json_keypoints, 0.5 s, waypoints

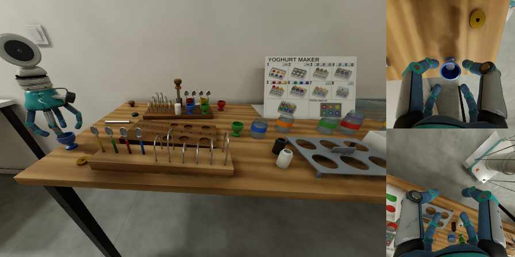R 388 -299 192, 1 1 -100, -2 100 1, 59, tips 0 -36 123, 36 0 123, 0 36 123, -36 0 123. L 321 562 73, -1 0 -100, -49 -87 0, 61, tips 0 37 123, 37 0 123, 0 -37 123, -37 0 123. Base. Head 24 30. Camera 159 37 285, 79 35 -50, 41 -91 0
{"right": {"points": [386.6, -299.9, 312.0, 388.5, -338.5, 191.7, 387.2, -259.5, 192.3], "thumb": [0.0, -36.3, 123.2], "index": [36.2, 0.0, 122.9], "middle": [0.0, 36.2, 122.9], "ring": [-36.2, 0.0, 122.9]}, "left": {"points": [321.3, 561.9, 193.0, 300.7, 526.8, 73.1, 340.5, 597.4, 72.9], "thumb": [0.0, 37.2, 123.2], "index": [37.2, 0.0, 123.0], "middle": [0.0, -37.2, 123.0], "ring": [-37.2, 0.0, 123.0]}, "base": [0.0, 0.0, 0.000], "head": [0.418, 0.525]}

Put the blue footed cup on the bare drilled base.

{"right": {"points": [386.7, -299.9, 311.9, 388.6, -338.7, 191.6, 387.2, -259.3, 192.2], "thumb": [0.0, -36.5, 123.3], "index": [36.3, 0.0, 122.9], "middle": [0.0, 36.3, 122.9], "ring": [-36.3, 0.0, 122.9]}, "left": {"points": [321.0, 563.3, 167.7, 302.6, 532.3, 47.8, 337.9, 594.7, 47.6], "thumb": [0.0, 31.1, 122.5], "index": [29.1, 0.0, 121.9], "middle": [0.0, -29.1, 121.9], "ring": [-29.1, 0.0, 121.9]}, "base": [0.9, 0.0, -0.001], "head": [0.416, 0.525]}
